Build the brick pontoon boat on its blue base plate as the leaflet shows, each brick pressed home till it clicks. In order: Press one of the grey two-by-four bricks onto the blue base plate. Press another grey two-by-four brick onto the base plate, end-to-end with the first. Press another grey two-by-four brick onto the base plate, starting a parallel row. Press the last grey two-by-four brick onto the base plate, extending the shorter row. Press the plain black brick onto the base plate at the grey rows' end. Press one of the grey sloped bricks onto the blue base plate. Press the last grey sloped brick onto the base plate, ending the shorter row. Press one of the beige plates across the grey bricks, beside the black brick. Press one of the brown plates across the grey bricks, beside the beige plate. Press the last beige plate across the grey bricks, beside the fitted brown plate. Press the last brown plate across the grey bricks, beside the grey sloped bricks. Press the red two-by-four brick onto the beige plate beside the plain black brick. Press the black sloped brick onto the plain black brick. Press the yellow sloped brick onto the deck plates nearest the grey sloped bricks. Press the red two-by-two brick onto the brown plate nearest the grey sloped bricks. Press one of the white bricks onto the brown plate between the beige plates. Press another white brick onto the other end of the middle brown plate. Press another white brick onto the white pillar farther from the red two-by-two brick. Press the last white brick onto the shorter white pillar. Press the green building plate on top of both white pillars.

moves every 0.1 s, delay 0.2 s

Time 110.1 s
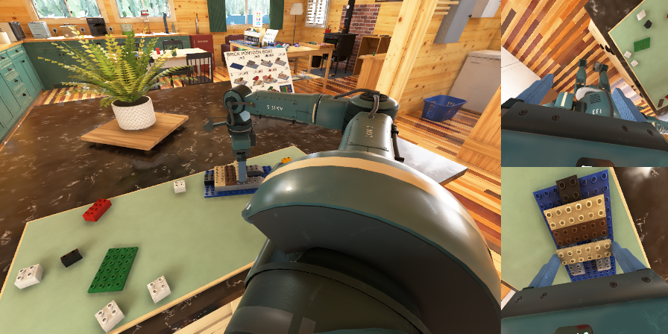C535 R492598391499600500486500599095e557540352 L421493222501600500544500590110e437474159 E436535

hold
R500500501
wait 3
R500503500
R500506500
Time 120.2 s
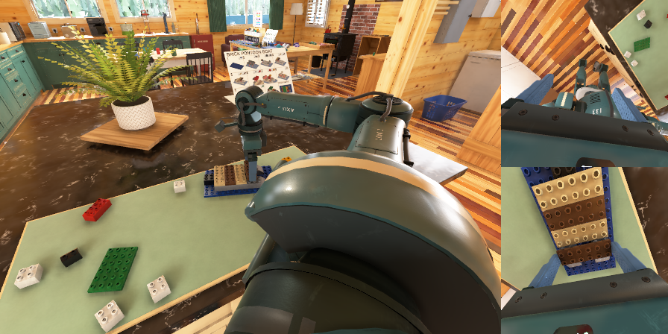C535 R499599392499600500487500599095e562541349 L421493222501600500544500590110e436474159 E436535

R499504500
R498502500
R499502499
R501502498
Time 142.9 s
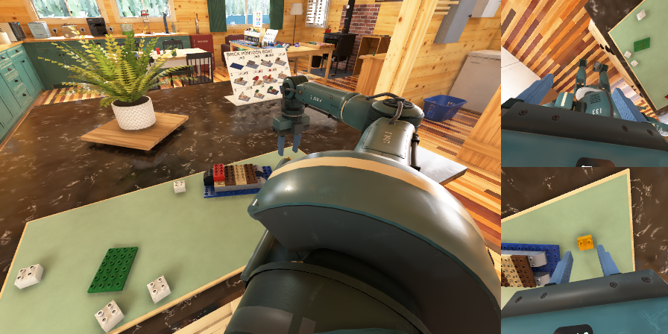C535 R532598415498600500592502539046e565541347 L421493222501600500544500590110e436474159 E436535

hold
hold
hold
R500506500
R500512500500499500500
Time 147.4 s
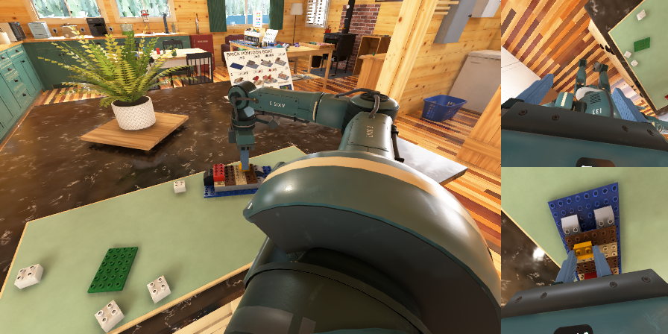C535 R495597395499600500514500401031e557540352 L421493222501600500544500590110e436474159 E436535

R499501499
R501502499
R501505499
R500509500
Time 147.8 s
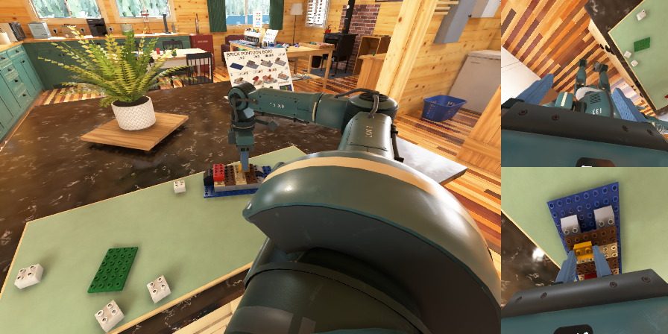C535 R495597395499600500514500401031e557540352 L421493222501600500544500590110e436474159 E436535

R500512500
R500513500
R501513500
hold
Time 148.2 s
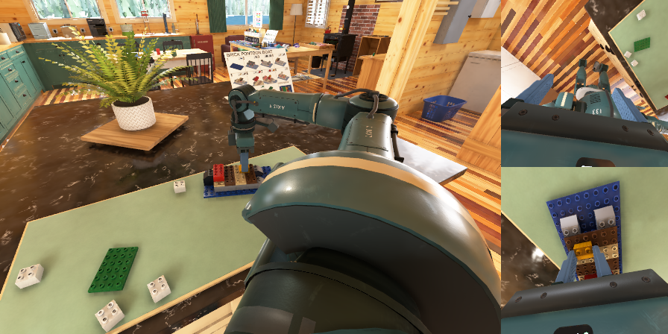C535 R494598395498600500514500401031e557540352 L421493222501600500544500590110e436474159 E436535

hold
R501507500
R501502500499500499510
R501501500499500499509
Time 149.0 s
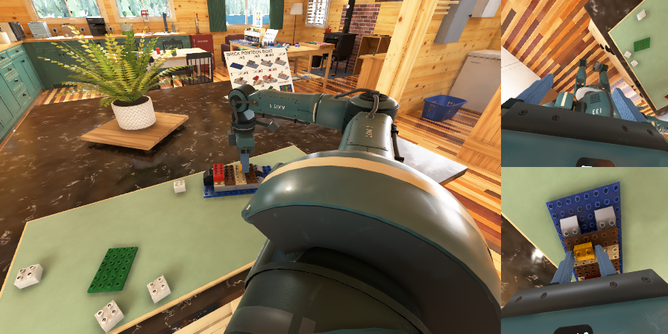C535 R495598395499600500514500401040e557540352 L421493222501600500544500590110e436474159 E436535

R501485500500499500500
R511486497500496500500
R522490494500493500500e519503490
R535494491500490500500e528506483 Le501501501
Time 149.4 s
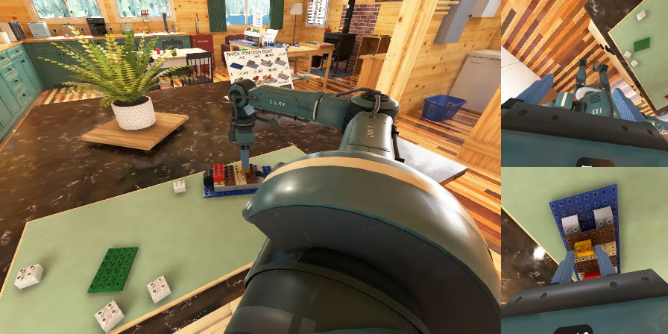C535 R495594395499600500515500401040e557540352 L421493222501600500544500590110e437474159 E436535

R544496489500488500506e533506477
R549499487500487500500e536505472
R553500485500486500500e536505468
R553501485499485500500e533504467
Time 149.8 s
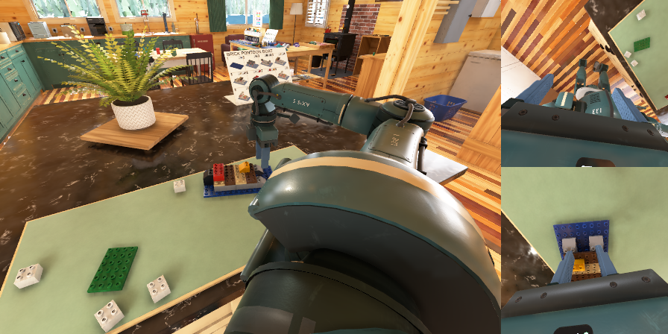C535 R511592391499600500530501405045e568542345 L421492222501600500544500590110e437474159 E436535

R552501486499485500500e530505465
R550503486500486500500
R547506487500486500500
R540510489500488499500
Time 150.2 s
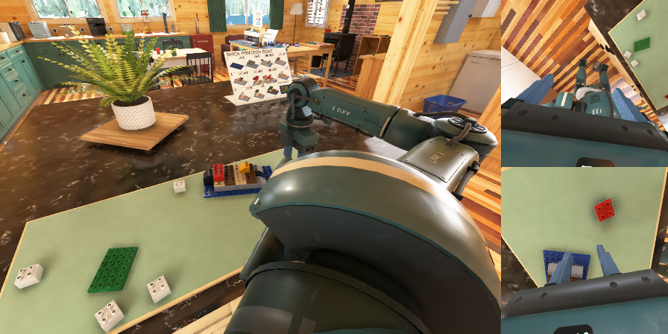C535 R531593386498600500548501412046e583544331 L421493222501600500544500590110e437474159 E436535

R530512492500491499500e511504480
R518512496500494499500
R507511498500497500500
R501507500
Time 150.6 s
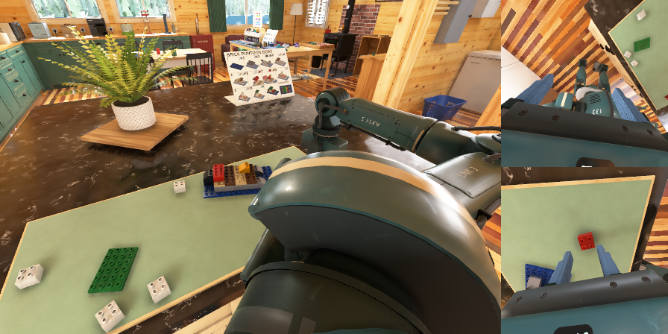C535 R549597381498600500563501422046e591544318 L421493222501600500544500590110e437474159 E436535

hold
hold
R500500500
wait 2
R500506500
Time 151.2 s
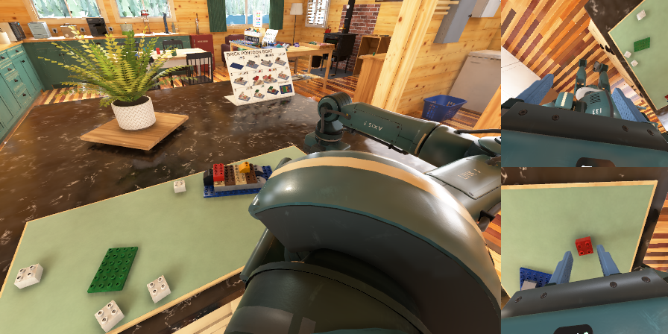C535 R549600381498600500564501423046e591545317 L421493222501600500544500590110e437474159 E436535

R500512500
R500513500
R500511500
R500509500
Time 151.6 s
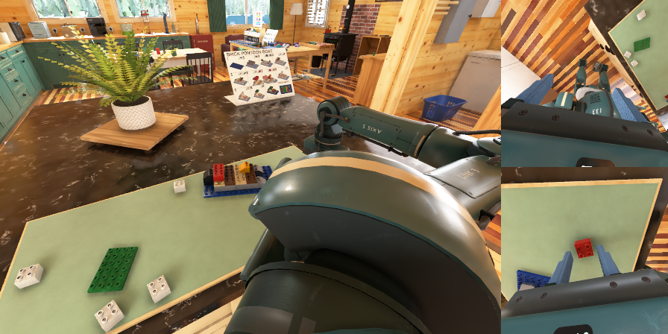C535 R549603380498600500564501423046e591545317 L421493222501600500544500590110e437474159 E436535

R500507500500499500460
R500505500500499500460
R500504500500500500460
R500502500500500500466
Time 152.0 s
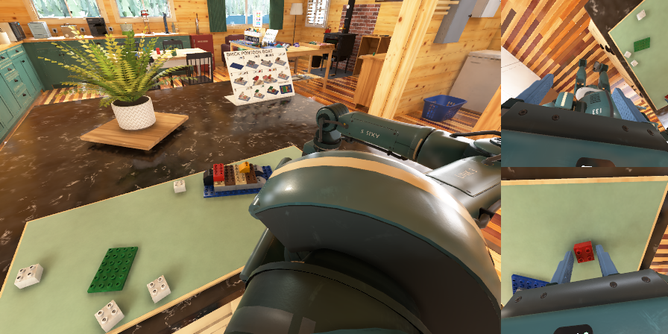C535 R549606381498600500565501424038e591546317 L421493222501600500544500590110e437474159 E436535

hold
hold
R499493500500498500500e499502501
R498484500500494500500e500500500
R493474500500488500500e499495503
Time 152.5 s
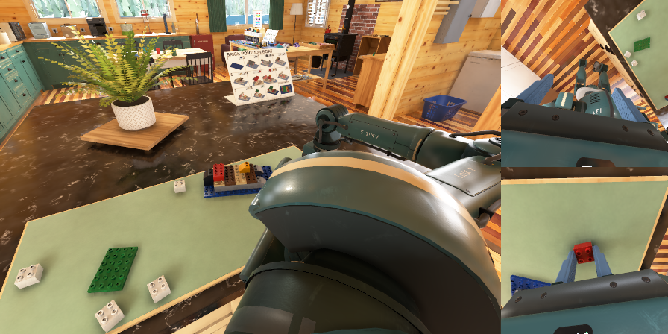C535 R549607381498600500565501424031e591546317 L421493222501600500544500590110e437474159 E436535

R488469501499484500500e496494509
R480470502500482500500e492495515
R473475502500482500500
R467482502500481500500
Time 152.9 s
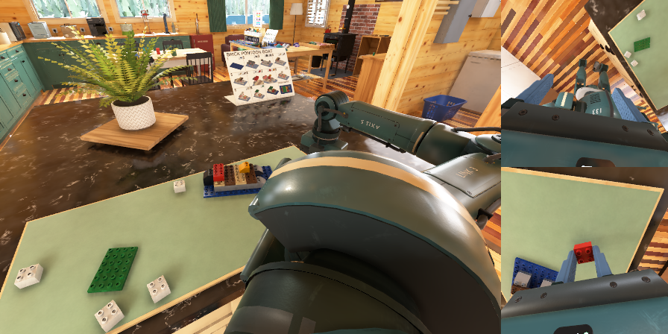C535 R547597381498600500576501435031e590545319 L421492222501600500544500590110e437474159 E436535

R464488503500481500500
R463493503500482500500
R462496503500482500500e481501524
R462499503500481500500
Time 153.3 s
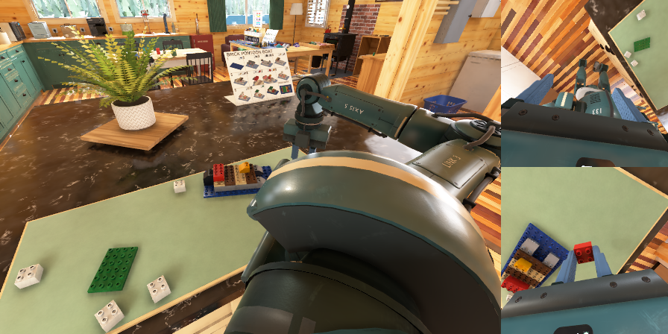C535 R534589382499600500591501458031e586542327 L421493222501600500544500590110e437474159 E436535

R462501503500481501500
R462502503500482500500
R462502503500482500500
R465504503500483501500
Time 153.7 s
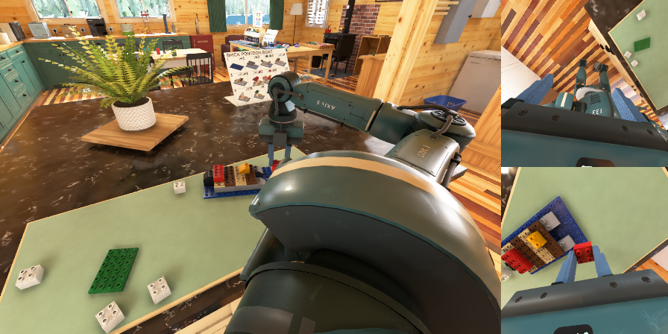C535 R517588383499600499599501485031e577542337 L421493222501600500544500590110e436474158 E436535

R470506502500485501500
R481507501501490500500
R491508500501495500500
R498506500
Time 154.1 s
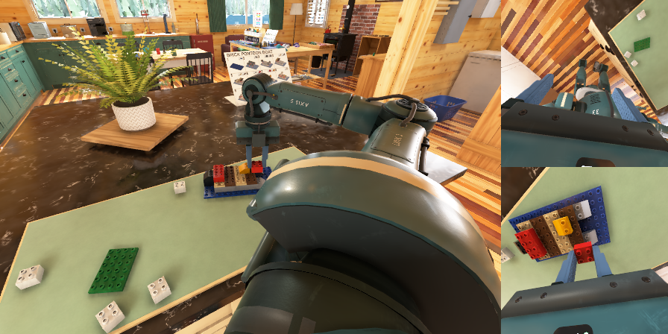C535 R504590384499600499600501507031e568541345 L421493222501600500544500590110e437474158 E436535

hold
hold
R500500500
hold
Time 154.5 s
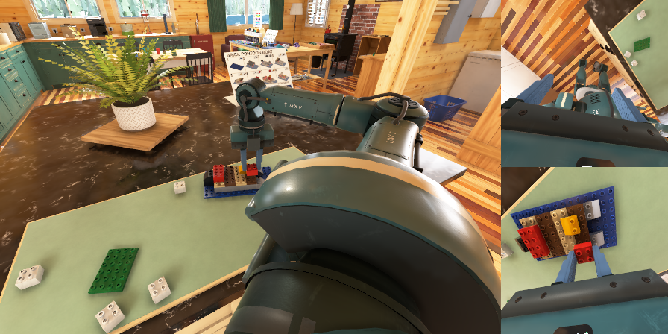C535 R500592384499600500599501515031e566541346 L421493222501600500544500590110e436474158 E436535

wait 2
R499506500e499504500
R499511500
R499512500
R500510500
R501508500
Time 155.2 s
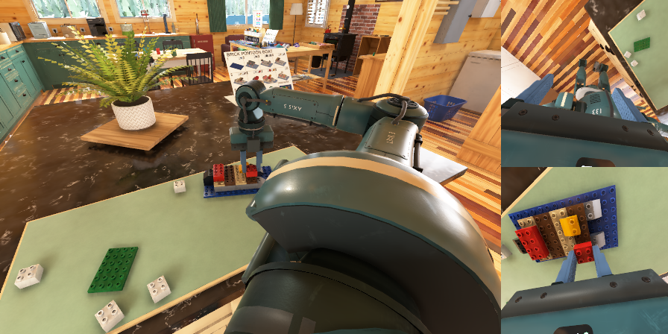C535 R500594384499600500599501514031e566541346 L421493222501600500544500590110e437474159 E436535

R501506500
R500504501
R498502501
R499502500
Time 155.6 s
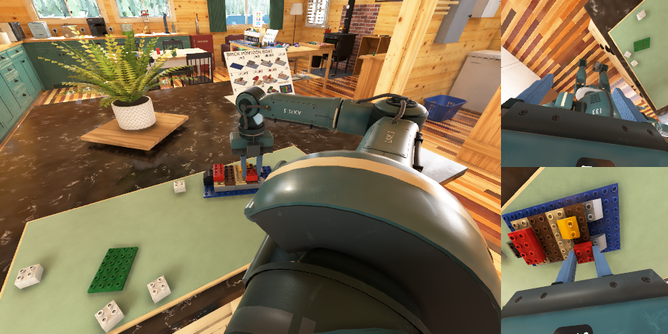C535 R500597384499600500599501514031e566541346 L421493222501600500544500590110e437474159 E436535

R501502498
R501505499
R501509500
R501512500
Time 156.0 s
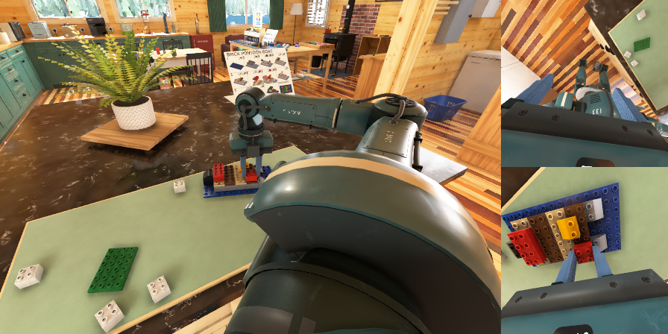C535 R500597384499600501599501514031e566541346 L421493222501600500544500590110e437474159 E436535

R501513500
R501513500
hold
hold
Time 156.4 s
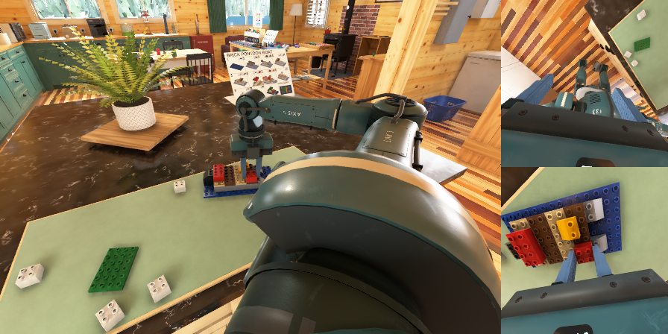C535 R500599384498600501599502514031e566541347 L421493222501600500544500590110e437474159 E436535

R501506500
R501502500499500499510
R501501500499500500509
R500499500499500500500
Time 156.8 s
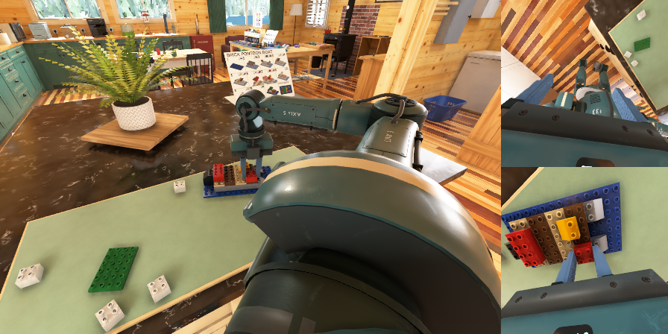C535 R500599384498600501599501514031e566540347 L421493222501600500544500590110e437474159 E436535

R500498499
R500498500
R500492500
R498486499
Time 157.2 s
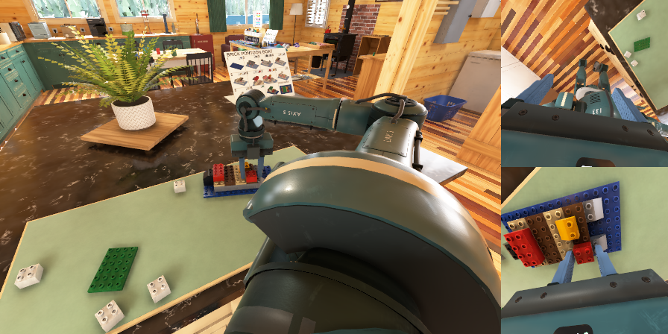C535 R500599384499600500599501514040e566540346 L421493222501600500544500590110e437474159 E436535

R491486495
R483490489500499500506
R472493482500497500500
R464496477500497500500
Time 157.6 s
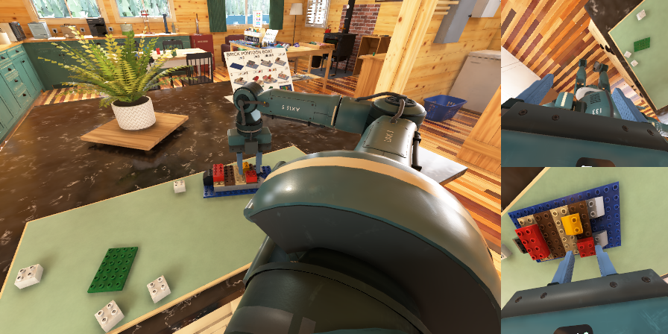C535 R498594382499600500599501514040e566540347 L421493222501600500544500590110e437474159 E436535

R458498473500497500500
R456499472500496500500
R455499471500496500500
R456500471500496500500
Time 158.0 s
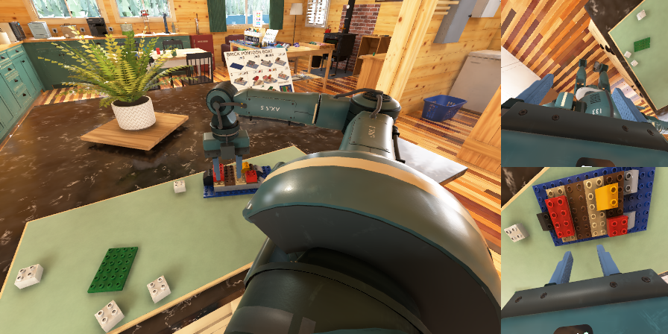C535 R482592372499600500598501519046e557540352 L421493222501600500544500590110e437474159 E436535

R456500471499497501500
R456500472499497501500e459496510 Le500500500
R455500472500496500500
R455499472500496500500
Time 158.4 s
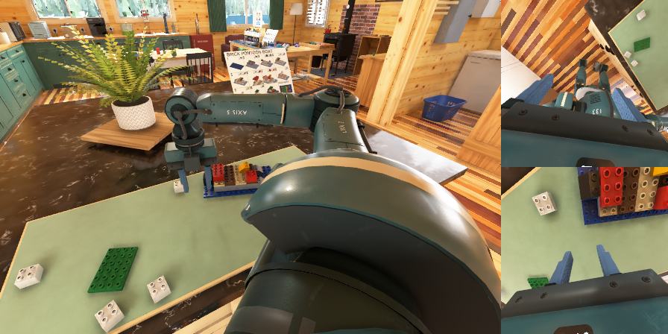C535 R464592360499600500597501524046e542540358 L421493222501600500544500590110e437474159 E436535

R456501471500496500500
R456500471500496501500
R455500471500496501500
R456500472500497501500
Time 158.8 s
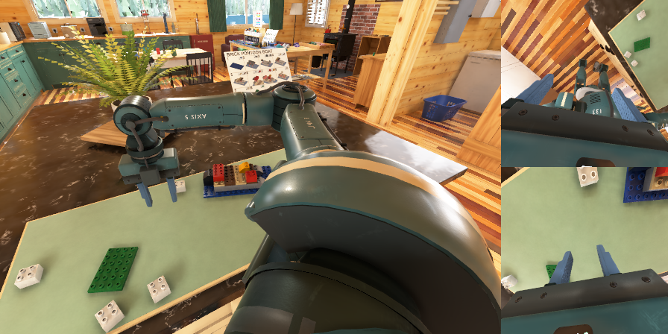C535 R447592349500600500596500529046e522538360 L421493222501600500544500590110e437474159 E436535

R456500471500497500500e453497490
R456500471500496500500e452495486
R456500471500496501500
R456500471500496501500
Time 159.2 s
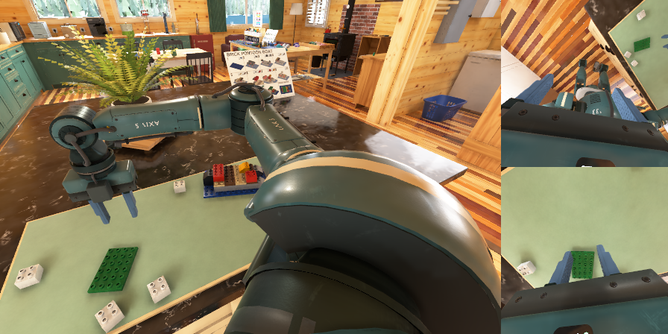C535 R426591335500600500594500535046e501538357 L421493222501600500544500590110e437474159 E436535

R456500472500497500500
R456502472500497500500
R458504472500496500500
R461506474500496501500
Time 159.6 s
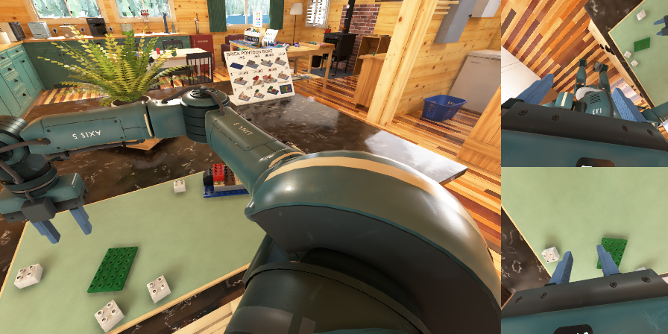C535 R409591324500600500592500539046e481537348 L421492222501600500544500590110e437474159 E436535

R468509479500497501500
R476512485
R486512492500499500500
R494511497
